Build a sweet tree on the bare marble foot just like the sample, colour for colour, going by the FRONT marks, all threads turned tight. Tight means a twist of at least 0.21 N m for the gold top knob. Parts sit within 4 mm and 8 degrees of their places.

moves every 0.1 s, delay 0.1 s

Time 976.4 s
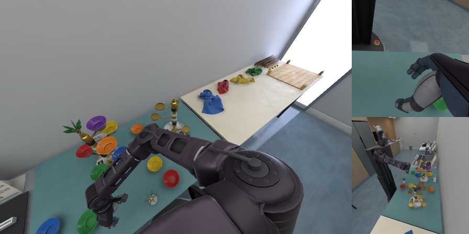C549 R435667256505595532484532407050t513508604i520571605m505570605r492534555l482533550e474591302 E464549

B524547564
B522543559
B518535549
B511522532
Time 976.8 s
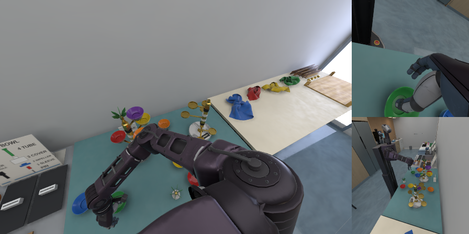C549 R437667257505595532484533407050t513508604i520571605m505570605r492534555l482533550e482591304 E465549

hold
hold
hold
hold
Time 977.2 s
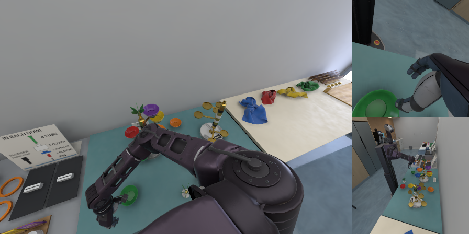C549 R437667257505594532484533407050t513508604i520571605m505570605r492534555l482533550e482591305 E465549

hold
hold
hold
hold
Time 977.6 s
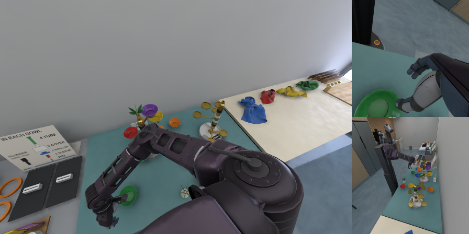C549 R436667257505595532484533407050t513508604i520571605m505570605r492534555l482533550e481591304 E464549

R500500500t500503500i500497500m500498500
R499501500t500506500i500494500m500495500e504506499
R499502500e505508498
R500502500t500505500i500495500m500495500e505509498
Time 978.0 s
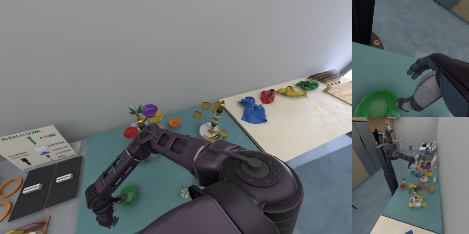C549 R436667257505595532484533407045t513511604i520568605m505568605r492534555l482533550e481591304 E464549

Rt500504500i500496500m500495500e503505499
Rt500501500i500500501m500499500
Rt500508499i500496500m500497499r500500499l500500499
Rt500503500i500499500m500498500r500500499l500499500
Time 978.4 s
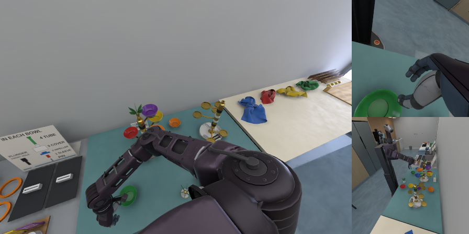C549 R436667257505595532484532407035t513516604i520564605m505563605r492534555l482533550e482594303 E464549

Rt501510498i500494499m500494499r500500498l500500499
Rt500497501i501500500m500500501r500500501l500500501
Rr500500501
R500501500i500502501
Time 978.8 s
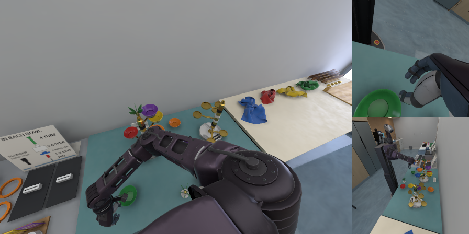C549 R436667257505595532484533407024t513522603i520560605m505559604r492534554l482533549e483594303 E464549

hold
hold
R500500500
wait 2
R500504501t500504499i500497499m500498499
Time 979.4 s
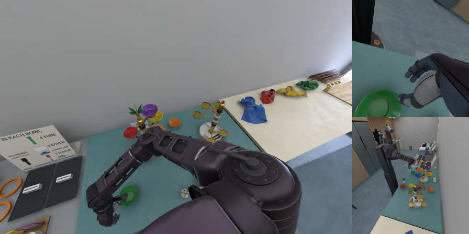C549 R436668257505595532484533407032t513517605i520562606m505561605r492534555l482533550e483594303 E464549

R500509503t501512498i500494499m500495499r500500499l500500499e505509496
R501517505t500505499i500497499m500498499r500501500e509516493
R501523507t501510498i499495499m500495499r500500498l500500498e512521490
R501525508500499500500t500500501i500499500m500499500r500500501l501500500e512522488
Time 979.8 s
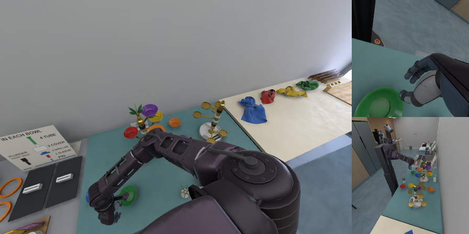C549 R436672259505595532484533407020t513525603i520557605m505558604r492534555l482533549e485599301 E464549

R501523508t500507499i500497500m500496500r500500499l500500499e511520488
R501519506t499494501i501502501m500502501r500500501l500500501e509516489
R501515505e507512491
R501511503e505509493
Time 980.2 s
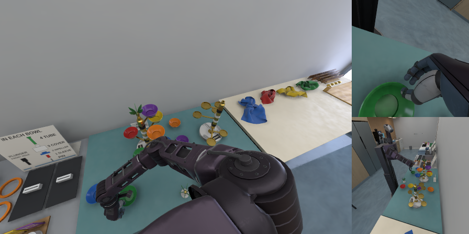C549 R437679261505595532485532407015t513528603i520555605m505555604r492534554l482533549e488604298 E464549

R500507502i500501500e504507495
R500504501
hold
hold
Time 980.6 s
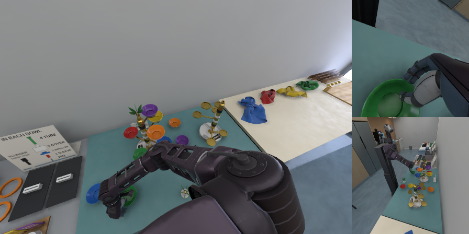C549 R437683263505595532485532407023t512522604i520557605m505558605r492534555l482533550e490607296 E464549

hold
Rt500504500i500496500m500496500
hold
Ri500495500m500495500
Rt500503500i500495500m500495500
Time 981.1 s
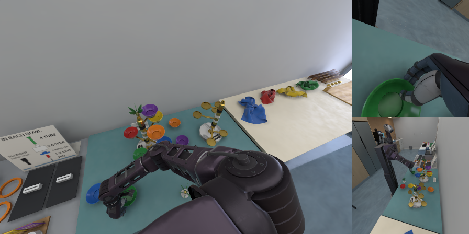C549 R437683263505595532485532407017t513525604i520554605m505554605r492534555l482533550e490607296 E464549

Ri500495500m500495500
Rt500503500i500495500m500495500
Rt500503500i500495500m500495500
Rt500503500i500495500m500495500
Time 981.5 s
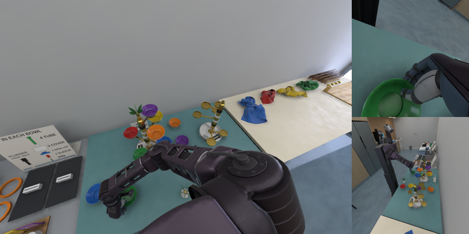C549 R437683263505595532485532407006t513528604i520547605m505547605r492534555l482533550e490607296 E464549

Rt500503501i500495500m500495500
Rt500503501i500496500
Rt500504500m500497500
Rt500507498i499496499m500497499
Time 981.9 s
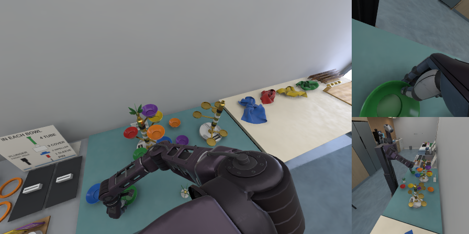C549 R437683263505595532485532407000t513531605i521543606m505543606r492534555l482533550e490607296 E464549

R500500499t502520491i497490495m499491494r500500498l500500499
Rt504531483i495484492m499485490l501500498
Rt505533480i494483491m499484489r500500497
Rl501500498
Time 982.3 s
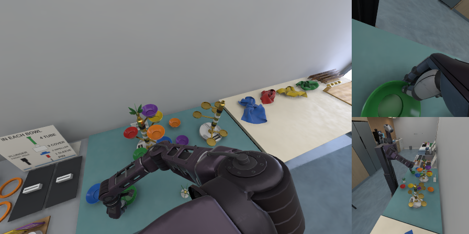C549 R437683263505595532485532407000t513534604i520542605m504542605r492534554l482533548e490607296 E464549

Rr500500498l500500498
Rr500500498l500500498
Rr500500498l500500498
R500499500
R500495500r500500498l500501498
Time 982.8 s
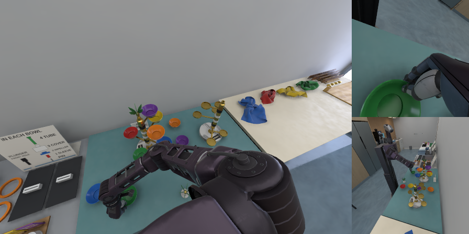C549 R437683263505595532485532407000t513534604i520542605m505542605r492534551l482533546e490607296 E464549

R500490500e503500503
R501481500500501500500
R502472502500503500500t503531481r500501499l500501499
R504462507500509500500
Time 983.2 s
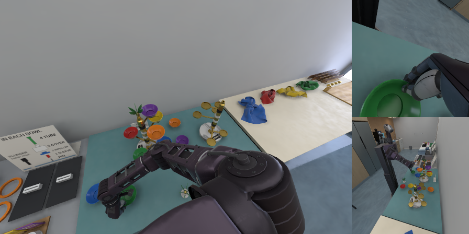C549 R437678263505595532484532407000t514534604i520542605m505542605r492534549l482534544e492606299 E464549

R508455512500515499500
R513450518500523499500r499501499e519481535
R516448523500528500500e520471541
R519447527500533500500e522463544
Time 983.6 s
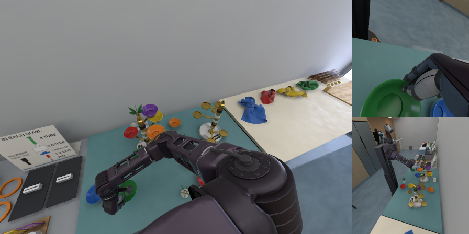C549 R440661268512595530465532412000t513534604i520542605m505542605r492535548l482535543e498599311 E464549

R520447529500536499500e522456544
R521446530500537499500e524454540
R521446530500537499500e524449536
R521446529500536499500e525446531
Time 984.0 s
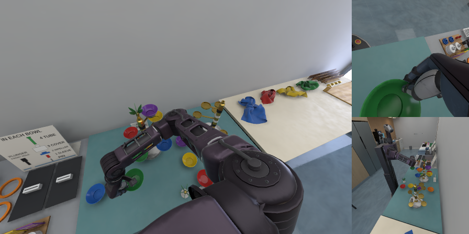C549 R448641278523595522430532436000t513534604i520542605m505542605r491535547l482535543e507582326 E464549

R521446529500536499500e526443526
R521446529500536499500e528438522
R521445530500537499500e531438517
R521446530500537499500
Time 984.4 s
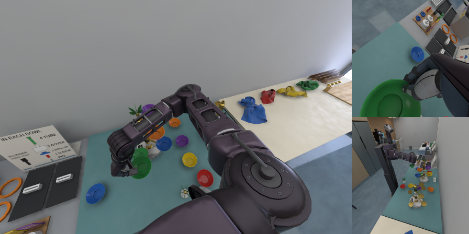C549 R455624288530595511410532469000t513534604i520542605m505542605r491535547l482535543e514566333 E464549

R521446530500537499500
R521446529500536499500e534435499
R521446529500536499500e536423493
R521444530500537500500e537422484
